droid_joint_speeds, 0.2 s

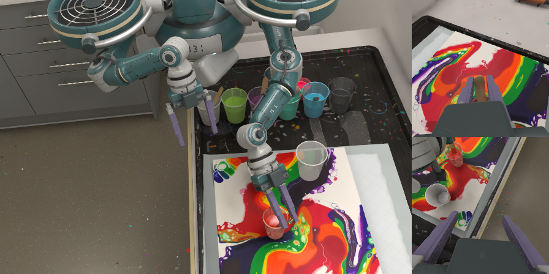R joints 90 15 -64 93 -106 105 -128, 396 -23 285, 32 12 -94, 34 -94 0, 80. L joints 82 12 -94 48 42 -63 84, 597 181 165, 66 31 -69, 49 -87 8, 22. Torso joints 531. Camera 1138 62 1168, -64 -6 -77, 4 99 -11

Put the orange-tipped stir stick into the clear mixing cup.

[0.00, 0.00, 0.00, 0.00, 0.00, 0.00, 0.00, 0.00, 0.00, 0.00, 0.00, 0.00, 0.00, 0.00, 0.00, 0.77, 0.000]
